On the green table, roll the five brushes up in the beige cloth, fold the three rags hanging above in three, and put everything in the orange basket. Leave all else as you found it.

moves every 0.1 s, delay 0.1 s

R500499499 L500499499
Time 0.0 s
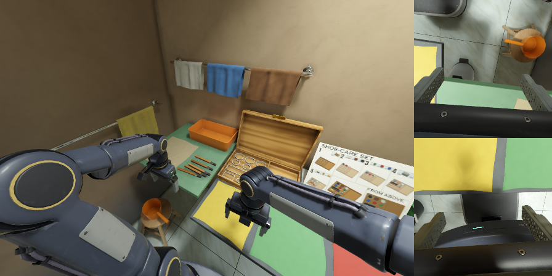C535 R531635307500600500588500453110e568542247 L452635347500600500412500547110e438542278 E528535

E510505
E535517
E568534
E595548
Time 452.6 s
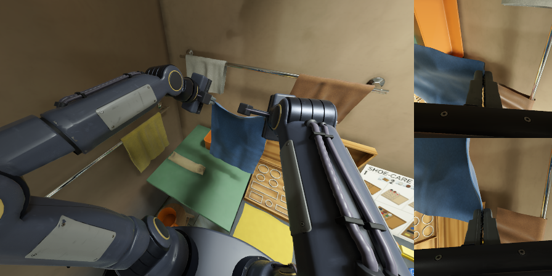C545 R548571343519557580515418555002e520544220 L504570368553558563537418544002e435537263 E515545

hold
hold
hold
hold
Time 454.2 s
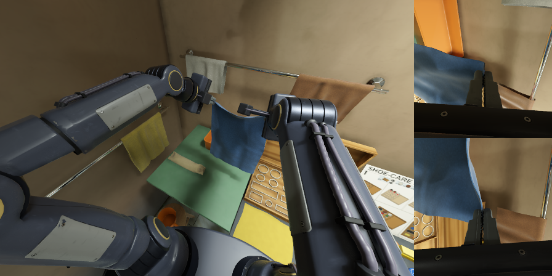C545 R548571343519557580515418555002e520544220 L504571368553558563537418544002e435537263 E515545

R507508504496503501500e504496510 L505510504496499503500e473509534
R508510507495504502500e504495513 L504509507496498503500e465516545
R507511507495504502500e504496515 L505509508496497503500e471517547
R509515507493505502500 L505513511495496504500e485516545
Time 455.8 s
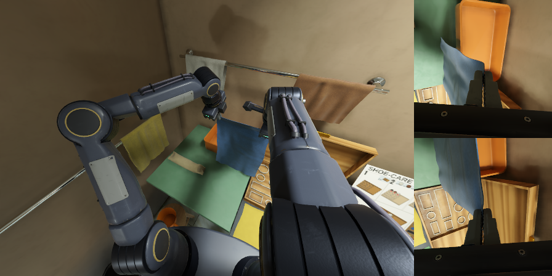C545 R559599352523588542544452576002e523541252 L512599379524588541544453576002e432554312 E515545

R495511488494500504500 L494512488494500504500
R494514485493500503500 L493513486494500504500
R492517483493500503500e497501501 L491516484493499504500
R490521481493500504500e496501498 L489521481493500504500
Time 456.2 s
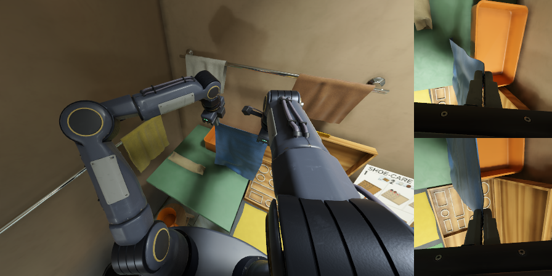C545 R556605347518592533546462580002e525541253 L509605374519593533546462580002e432554313 E515545

R488523478494500504500 L488523478493500504500
R487526475494500504500 L486525475494500504500
R486528473493500504500 L485527473494500504500e490501496
R486528473493500504500 L485528473493500504500e490501497
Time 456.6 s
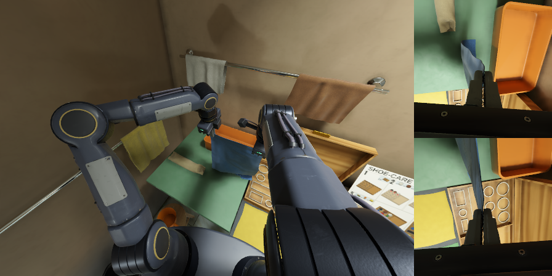C545 R551615338513596525548472583002e524541250 L504615365514596524548472583002e430554311 E515545

R485528473493500503500 L485528474493500504500e493501497
R486527474493500504500 L486527474493500504500
R487526475493500504500 L487526474494500504500
R488525476495500503500e496501498 L487525476495500503500
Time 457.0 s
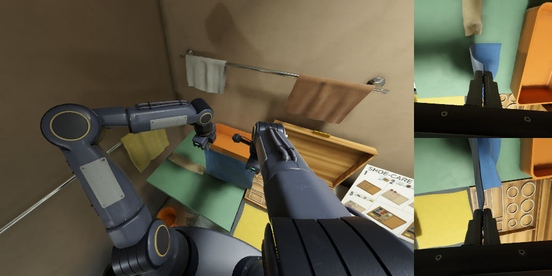C545 R544627328507599515549483586002e523541248 L498627354509599514549484585002e426554309 E515545

R489523478496500502500e493502497 L488523478496500502500
R488523478497500502500 L488522479497500502500
R489523479497500502500 L489522479497500502500
R490522479497500501500 L489522479497500502500
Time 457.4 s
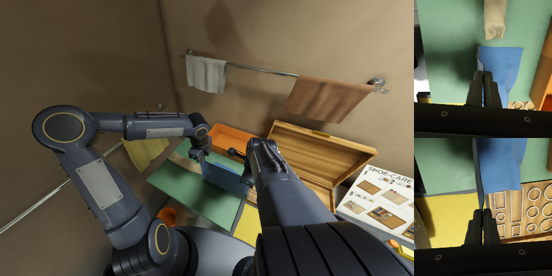C545 R539638319504599509549490586002e521541247 L493638345505599509550490586002e424553307 E515545

R489522480497500501500 L489522480497500502500
R489522480497500502500 L489522480497500502500
R490521480497500502500e495502501 L489521480497500502500
R490521480498500502500e494503501 L490521480498500502500
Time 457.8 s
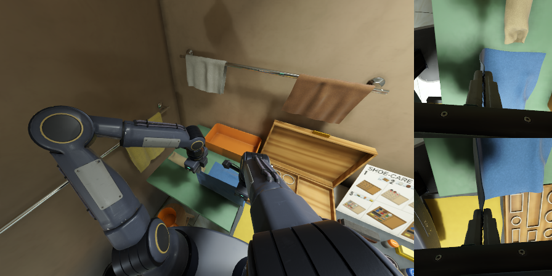C545 R535648311502600505550494587002e520542247 L488648337503600504550495587002e423553306 E515545

R489521480498500502500 L490521480498500502500
R490521480497500502500 L489521480497500502500
R491520482497500502500 L490519482497500501500
R494513487 L494513488
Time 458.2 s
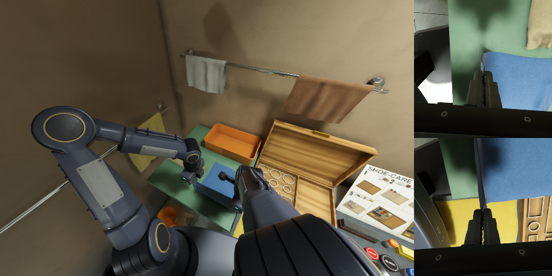C545 R530657303500600501550499587002e518543248 L483657329500600501550499587002e422554307 E515545

hold
L500499498500500501500
hold
hold
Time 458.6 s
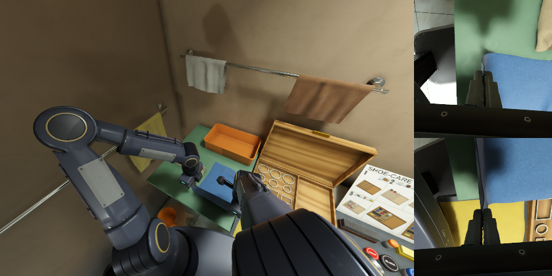C545 R529659301499600501550500587002e518543249 L482659327500600500550500587002e422555308 E515545

hold
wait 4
R502506499494500503500 L502506499494500503500
R504511499488500507500 L503511500489500507500
R507512503487500507500 L506513504487500508500
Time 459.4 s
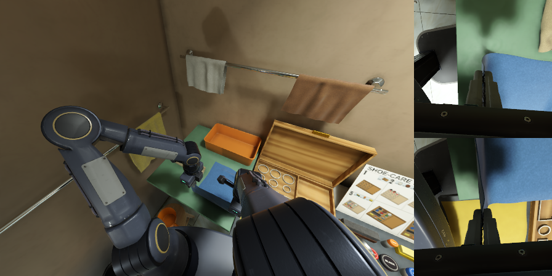C545 R529661301496600495550506587002e518543252 L483661328497600494550507587002e423556311 E515545

R508509506490500506500e507508537 L508509506489500506500e511525532
R509508508491500505500e506511536 L508507508491500505500
R509508510491500506500e508513537 L509508510492500506500
R511510513489500506500 L511511513490500507500
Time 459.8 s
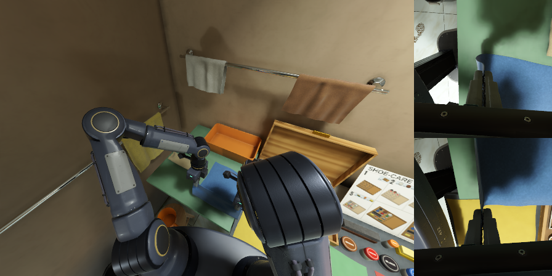C545 R532665304488597480548524584002e522546268 L486665331488597478548525584002e427566324 E515545

R513513515488500507500 L512513515489500507500
R513516515488500507500 L512516516488500507500
R512517515488500507500 L512517515488500507500
R510518513489499506500 L510517513489500506500
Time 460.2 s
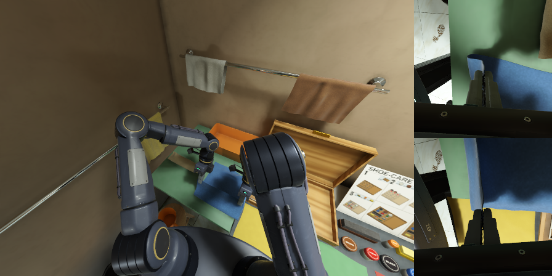C545 R537671310478590463545543578002e527555286 L490671337479590462545543578002e437578336 E515545

R509517511491500506500 L509517511491500506500
R507516509492500506500 L507516509491501506500
R506515508492500505500e510529527 L506515508492501505500
R504513506493500504500 L504513506493500504500
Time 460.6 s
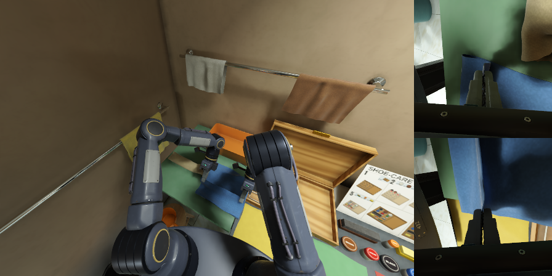C545 R540678315471582451540557572002e533566301 L494678342471581450541558570002e447591343 E515545

R503511504495500503500 L502511504495500503500
R503509502496500502500 L502509502496500502500
R502507501496500502500 L502507501497500502500
R501504500
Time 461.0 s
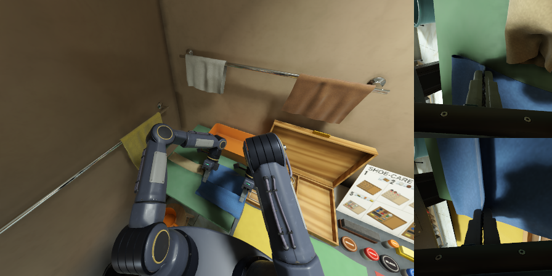C545 R541683317467576444538564567002e536575308 L495683344468576443538565566002e453599346 E515545

hold
L500499499500500500500
hold
hold
hold
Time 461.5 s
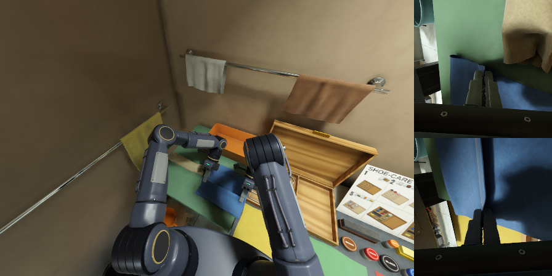C545 R542684317467575443537566566002e537577310 L495684344467575443538566565002e454600346 E515545

R500499500 L499500500
hold
hold
R500500499
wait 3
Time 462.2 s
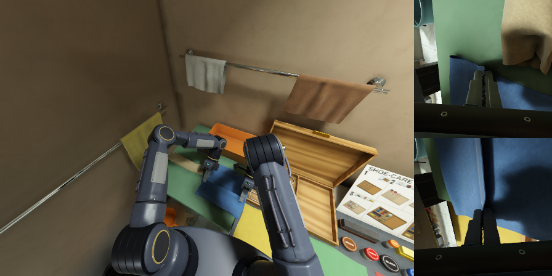C545 R541684318467576443537566566002e537577310 L495684344467575443538566565002e454600346 E515545

R501499501 L502499501
R503499503 L503499503
R503500503 L503500504
R502500502500500500511 L502500503500500500511
R501498501 L501498501
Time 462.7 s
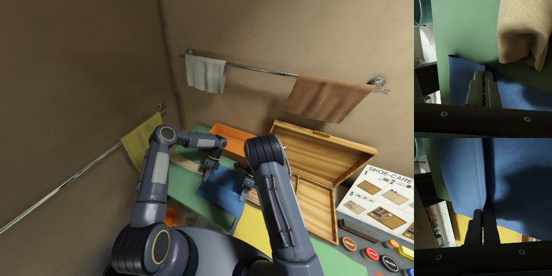C545 R542684319467576443537566566002e537578310 L496684346467575443538566565002e455601347 E515545

R501496500 L500496500
R501497500
hold
R500499500 L501499499
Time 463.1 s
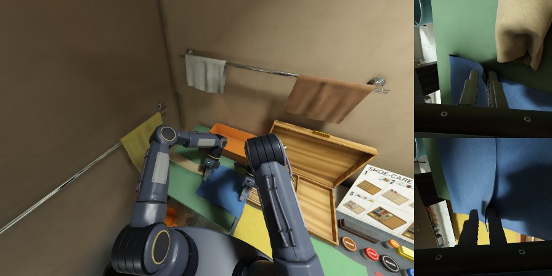C545 R543683320467576443537565566013e538577310 L496683346467575443538566565013e455601347 E515545

R501498500 L501498500501500500500
R503497505505500498500 L504497505505500498500
R506495510509500495500 L507495510509500495500
R508492516511500493500e492488491 L510492515511500493500
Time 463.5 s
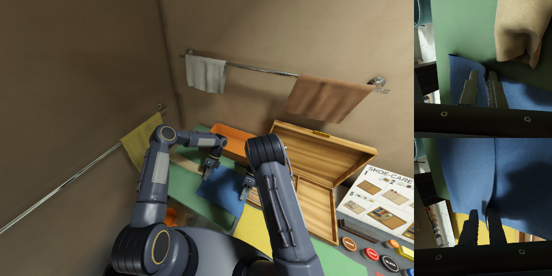C545 R543683321468577445538564567013e538576310 L497683347468577445538564567013e455600346 E515545

R510491520512500493503e491489491 L512491519512500493503
R511491521513500493500e492488490 L513491520513500493500
R510491521514500492505e492487488 L514491519514500492505e493489496
R510490522515500491500e491487487 L514490519515500491500
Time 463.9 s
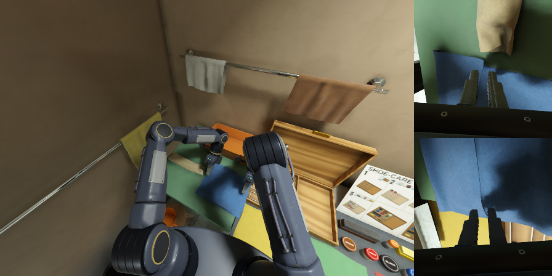C545 R547680329476588459543547577014e534571305 L501680355476588459544547576013e453594345 E515545

R510490522515500491500e491488487 L514491520515500491500
R510493522516500491500e490491489 L514492520516500491500
R510496521515500492500 L514495519515500492500
R509499521513500493500 L513499518512500493500
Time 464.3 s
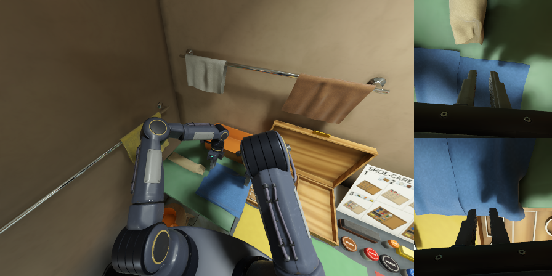C545 R551676339488597480548523584018e531565300 L507676364488597479549524584018e450588343 E515545

R510502519510500494503 L512502517510500494503
R510506517508500495500 L511506517509500495500
R509508515508500496500 L511507515508500495500
R506505509505500497500 L507505508
